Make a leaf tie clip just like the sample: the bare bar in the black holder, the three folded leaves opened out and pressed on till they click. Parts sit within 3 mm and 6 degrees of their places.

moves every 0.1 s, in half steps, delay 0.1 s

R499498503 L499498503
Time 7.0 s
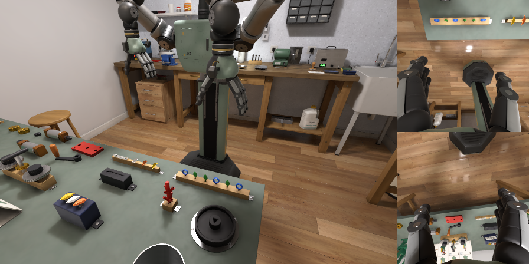C529 R429542470500600501589501455126t500425645i523574647m500574647r477574647e396450536 L516549387499600500410500544126t500576645i523426647m500426647r477426647e568465441

Ri500503499r500503499
Ri500511495r500511495
Ri500517491r500517491 L502498504
Ri500519489r500519489
Ri500516489r500516489
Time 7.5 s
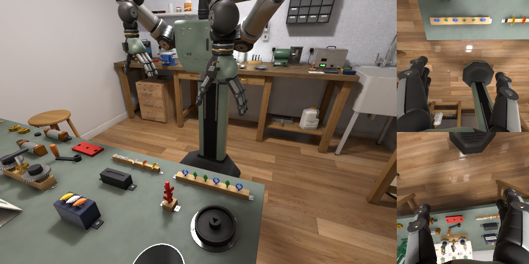C529 R429541470500600501589501455126t500425645i523586641m500574647r477586641e396450536 L516549387500600500410500544126t500576645i523426647m500426647r477426647e567465441

Ri500512491r500512491
Ri500508493r500508493
Ri500505496r500505496
hold
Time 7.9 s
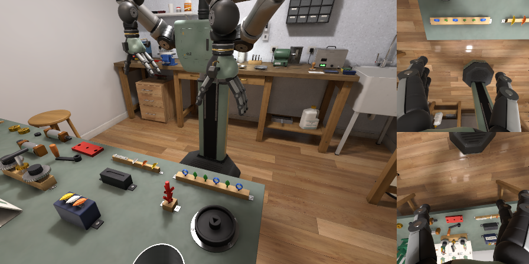C529 R429541470500600501589501455126t500424645i523601630m500574647r477601630e396450536 L516549387500600500410500544126t500576645i523426647m500426647r477426647e568465441

B502502500
B509507502
R503500501 B518515504
B527523505
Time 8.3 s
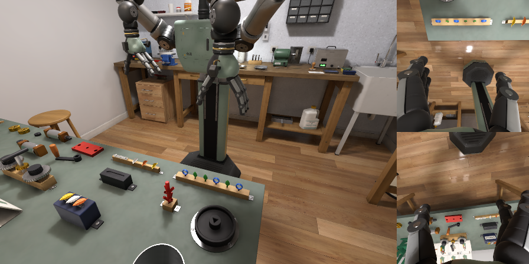C529 R430541468500600500589500455126t500424645i523603629m500574647r477603629e397450534 L517548386500600500410500544126t500576645i523426647m500426647r477426647e568465439

R505502491 L505506491 B534530506
B540534508
B545538510
B549542510
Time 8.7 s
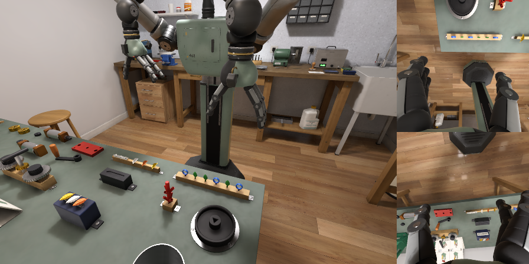C529 R437542445500600501590501457126t500424645i523603629m500574647r477603629e402450513 L526549365500600500409500542126t500576645i523426647m500426647r477426647e574465423

B550544510
B549542510
B549541510
B545538509
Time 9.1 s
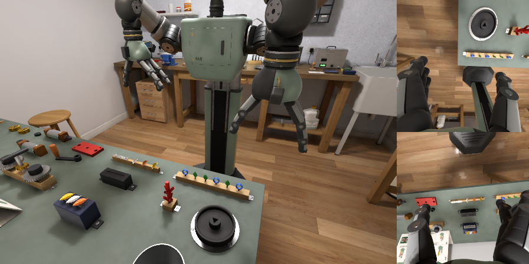C529 R448542415500600501592501460126t500424645i523603629m500574647r477603629e410450483 L539549337499600500408499539126t500576645i523426647m500426647r477426647e586465397

B539534508
B534529507
B528524505
B519516504
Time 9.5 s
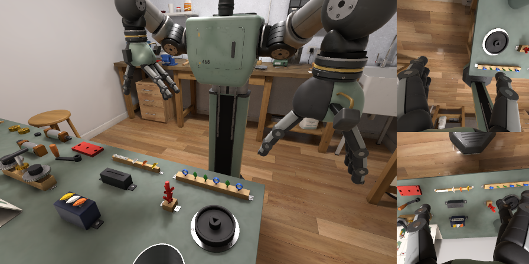C529 R457541392499600501592501462126t500424645i523603629m500574647r477603629e417450458 L550549316499600500407499537126t500576645i523426647m500426647r477426647e596464376

B510509502
hold
hold
hold
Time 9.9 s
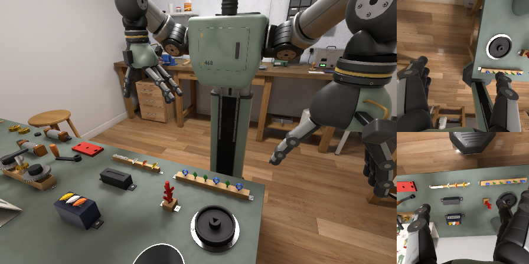C529 R459542387499600501593501462126t500424645i523603629m500574647r477603629e420450450 L552549312499600500407499537126t500576645i523426647m500426647r477426647e599464370

hold
hold
hold
hold
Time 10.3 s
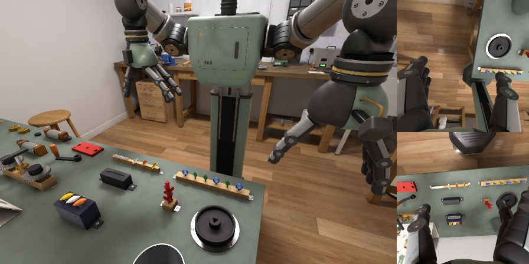C529 R459542387500600501593501462126t500424645i523603629m500574647r477603629e420450450 L552549312500600500407499537126t500576645i523426647m500426647r477426647e599465370

hold
hold
hold
R496504501500494500500t500503500m500497500
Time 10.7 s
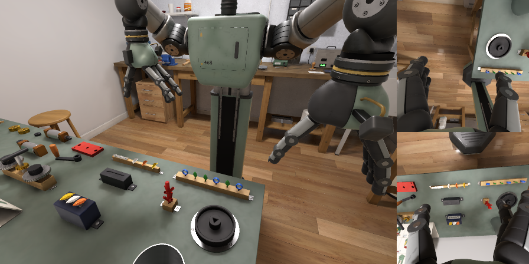C529 R459541387500600501593501462126t500424645i523603629m500574647r477603629e420450450 L552548312499600500407500537126t500576645i523426647m500426647r477426647e599465370

R492508501500488500500t500507500m500494500
R484514504500482500500t500509500m500491500
R479518506500476500500t500510500m500490500
R475522508500470500500t500509500m500490500
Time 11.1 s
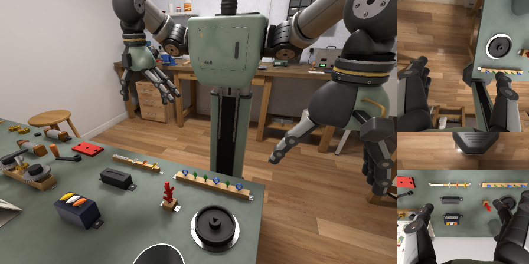C529 R456544387499600501596501472115t500432645i523603629m500565647r477603629e419451450 L552549312499600500407499537126t500576645i523426647m500426647r477426647e599465370

R473526507500466500500t500508499m500490499
R472528505498464501500t500507499m500489499
R472528505498464501500t500506500m500489500
R473528507500464500500t500507500m500489499
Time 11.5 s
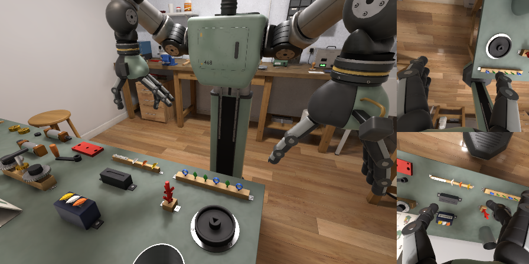C529 R450550388499600501600501498093t500442645i523603629m500552646r477603629e416453451 L552549312499600500407499537126t500576645i523426647m500426647r477426647e599465370

R473526507500462500500t500507500m500489495
R472526505498462501500t500508500m500489490e478524500
R472526505500464500500t500509499m500489486e476528499
R470528506500464500500t500509496m500490489e476530499
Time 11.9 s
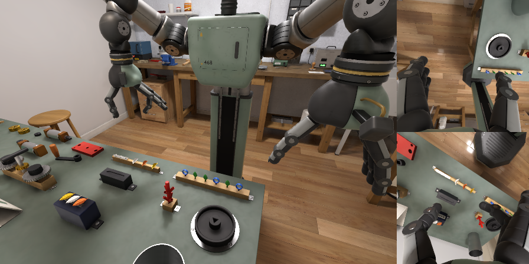C529 R444556389499600500596500526071t500449645i523603629m500537639r477603629e412457452 L552549312499600500407499537126t500576645i523426647m500426647r477426647e599464370

R472528505500464500500t500509493m500490494e477532501
R473528507498464501500t500509490m500490498
R473526507498464501500t500509488m500494500
R472526505500462500500t500510490m500495500e483524500
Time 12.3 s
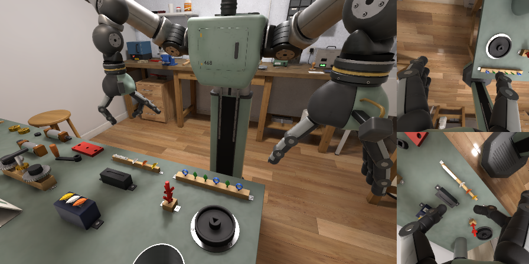C529 R438562390500600500586500551046t500461637i523603629m500525631r477603629e407463453 L552549312500600500407500537126t500576645i523426647m500426647r477426647e599465370

R472528505500462500500t500509494m500495500e480532499
R472528505500464500500t500508497e483528500
R472528505498464501500t500506500
R472526505498464501500t500506501e486524501
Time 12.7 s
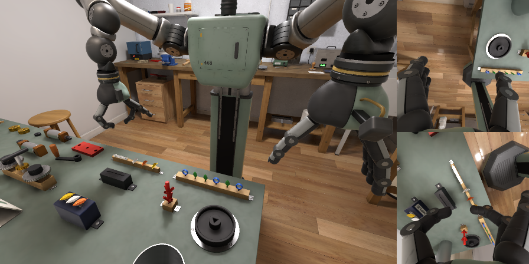C529 R431569390500600501568499573030t500472628i523603629m500520631r477603629e403469454 L552549312500600500407500537126t500576645i523426647m500426647r477426647e599465370

R473526507500464500500t500506501e484530502
R474526506500466500500e487526501
R478522504498470501500t500500499m500498499
R484514504498478501500t500503498i500496503m500493497r500496503
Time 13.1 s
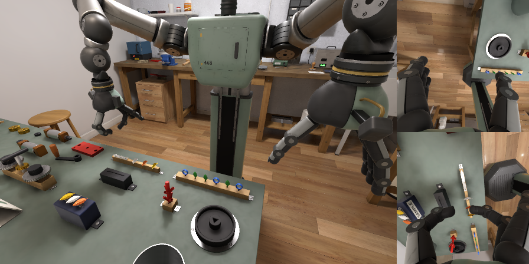C529 R426575391500600500547500588024t500477630i523603629m500519631r477603629e400474456 L552549312500600500407500537126t500576645i523426647m500426647r477426647e599465370

R491508504500486500500t500502500i500500501m500501500r500500501
R494504502500492500500t500502500i500501499m500502501r500501499
R498502501500496500500
hold
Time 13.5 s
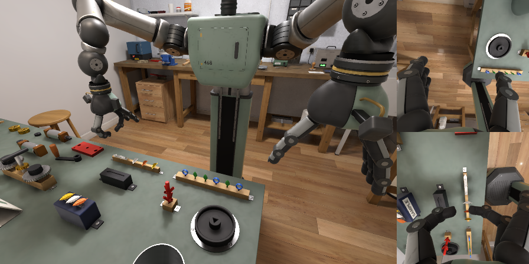C529 R423577392501600500538500593022t500479629i523602630m500518630r477602630e399475456 L552549312500600500407500537126t500576645i523426647m500426647r477426647e599465370

hold
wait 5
R501498504
hold
hold
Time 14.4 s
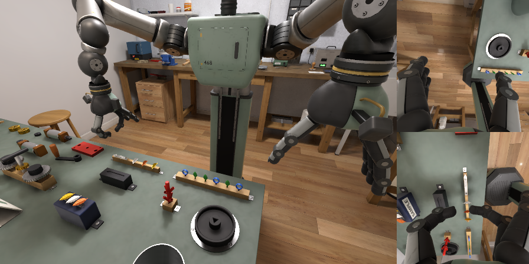C529 R424577392501600500537500593022t500479629i523602629m500519631r477602629e399475456 L552549312500600500407500537126t500576645i523426647m500426647r477426647e599465370

hold
R500512504e495516493
R498530507t500503499i500499502m500494498r500499502e489534494
R498552512t500501500i500501500m500499500r500501500e488540492
R497568514t500502499i500499501m500497498r500499501e489544489
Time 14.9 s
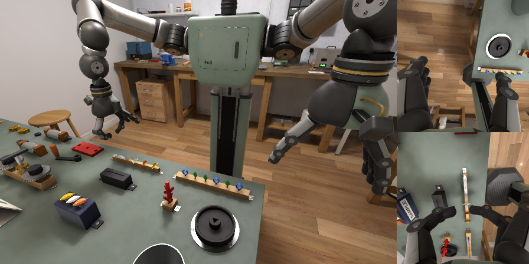C529 R423580392501600500537500593021t500479629i523603629m500518630r477603629e398479456 L552549312500600500407500537126t500576645i523426647m500426647r477426647e599465370

R497578514t500507497i500497503m500491495r500497503e486556491
R497578514t500499500i500500499m500500501r500500499e486560493
R498564512t500503499i500499501m500496499r500499501
R500540506t500499502i500502498m500505503r500502498e498532490
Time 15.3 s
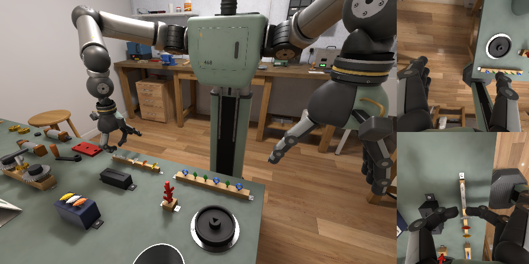C529 R423596395501600501537499593011t500483627i523601631m500512628r477601631e395490455 L552549312500600500407500537126t500576645i523426647m500426647r477426647e599465370

R501524504t500499501e498526494
R501514502t500499501e496524500
R501506502i500502498r500502498
R501504502i500504497r500504497
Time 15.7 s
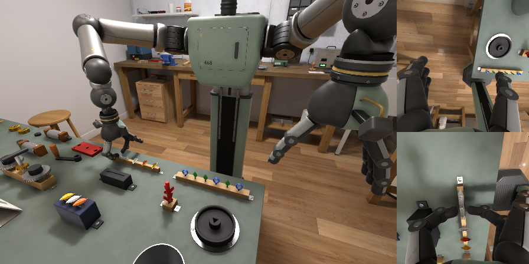C529 R423603395501600500537500593016t500482629i523600631m500516630r477600631e394496454 L552549312500600500407500537126t500576645i523426647m500426647r477426647e599465370

hold
Ri500502498r500502498
hold
hold
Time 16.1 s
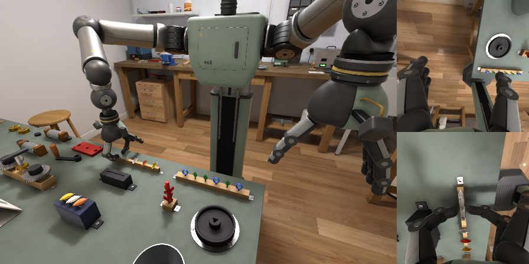C529 R423604395501600500537500593017t500482629i523603629m500516630r477603629e394496454 L552549312500600500407500537126t500576645i523426647m500426647r477426647e599464370

hold
R503500501t500504500m500497500
R504502500t500505500m500495500
R504500500t500505500
Rt500504500m500495500
Rt500503500m500495500
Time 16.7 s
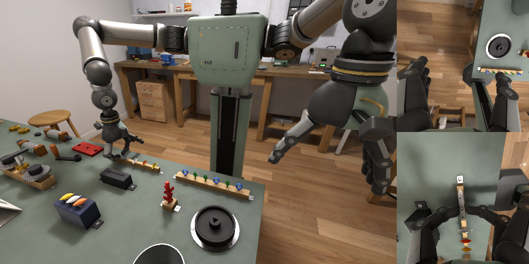C529 R423604395501600500537500593008t500486629i523603629m500512630r477603629e394496454 L552549312500600500407500537126t500576645i523426647m500426647r477426647e599464370

Rt500503500m500495500
Rt500504500m500495500
Rt500504500m500496500
Rt500500498i500499501m500498498r500499501
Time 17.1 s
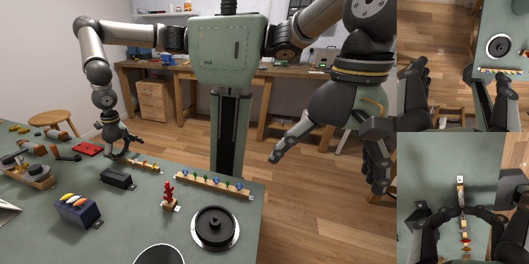C529 R423604395501600500537500593001t500489629i523603629m500508631r477603629e394496454 L552549312500600500407500537126t500576645i523426647m500426647r477426647e599464370

Rt500502497i500494505m500495496r500494505
hold
Ri500494505m500495498r500494505
Rt500503499i500494505r500494505
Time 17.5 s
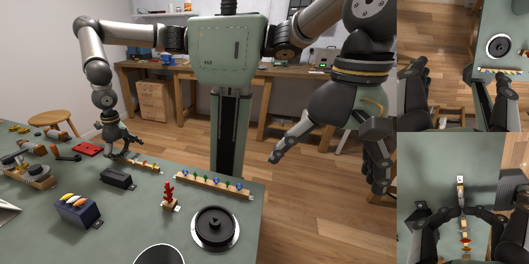C529 R423604395501600500537500593001t500489628i523598633m500507630r477598633e394496454 L552549312500600500407500537126t500576645i523426647m500426647r477426647e599464370

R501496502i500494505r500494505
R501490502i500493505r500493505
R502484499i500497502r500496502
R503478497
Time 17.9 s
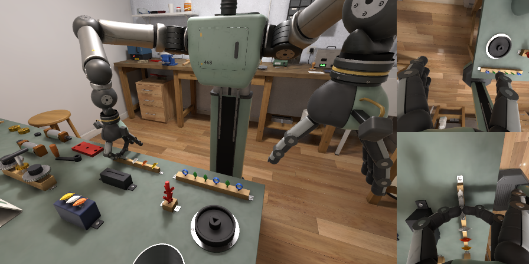C529 R423603395501600500537500593001t500489629i523591639m500507631r477591639e394496454 L552549312500600500407500537126t500576645i523426647m500426647r477426647e599464370

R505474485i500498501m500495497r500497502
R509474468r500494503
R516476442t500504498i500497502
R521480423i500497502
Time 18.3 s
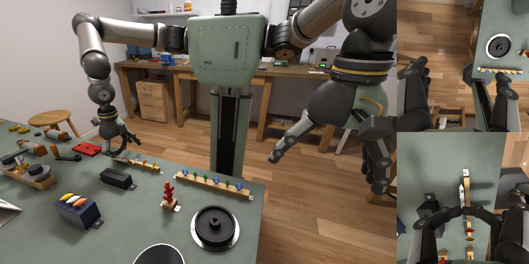C529 R424598390501600500537500593000t500490628i523589640m500505629r477586641e395494452 L552548312500600500407500537126t500576645i523426647m500426647r477426647e599464370

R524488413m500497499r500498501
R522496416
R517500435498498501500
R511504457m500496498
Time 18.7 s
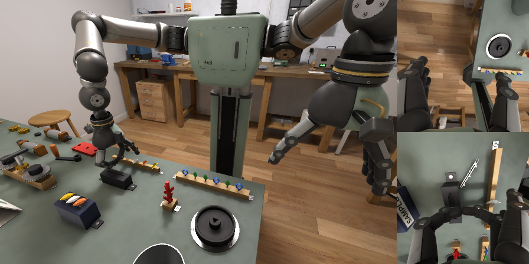C529 R429596371501600501537499593000t500490628i523586642m500505630r477583643e404493437 L552549312500600500407500537126t500576645i523426647m500426647r477426647e599464370

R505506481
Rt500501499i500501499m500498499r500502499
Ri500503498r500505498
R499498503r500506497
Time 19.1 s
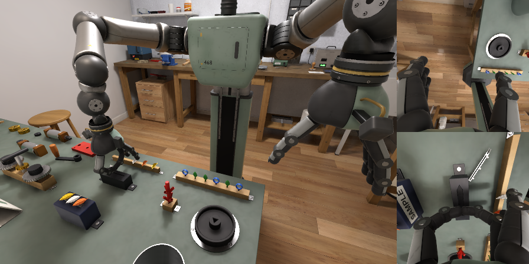C529 R430597367500600500537500593000t500490628i523586641m500504630r477583642e407494432 L552549312500600500407500537126t500576645i523426647m500426647r477426647e599464370

Ri500503498r500505497
R501498504t500501500m500499500
R501492508t500489511i500504497m500512511r500505497
R498486516t500462520i500509493m500543520r500510493
